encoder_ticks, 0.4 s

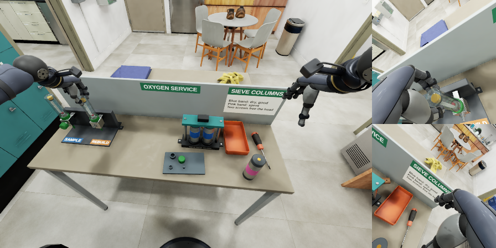R joints 64 63 -41 121 -116 94 -135, 504 -289 1202, 0 0 -100, 100 0 0, 96, tips 15 -12 123, 21 106 124, 4 106 125, -13 107 122, -28 104 102. L joints 84 70 -83 84 71 -57 29, 609 486 1098, -1 0 -100, -98 -20 1, 28, tips 16 -26 124, 24 -69 125, 5 -68 125, -10 -41 57, -22 -41 51. Torso joints 805. Base. Camera 129 7 1515, 67 5 -74, 8 -100 0
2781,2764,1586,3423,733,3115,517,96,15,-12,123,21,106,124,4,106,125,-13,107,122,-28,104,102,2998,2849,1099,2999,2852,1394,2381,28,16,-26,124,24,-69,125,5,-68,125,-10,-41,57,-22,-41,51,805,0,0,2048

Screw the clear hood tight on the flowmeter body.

2776,2767,1585,3426,730,3110,518,96,15,-12,123,21,106,124,4,106,125,-13,107,122,-28,104,102,2957,2816,1164,2812,3234,1378,1680,13,15,-44,119,22,-59,122,5,-58,121,-11,-43,56,-22,-42,51,809,0,0,2048
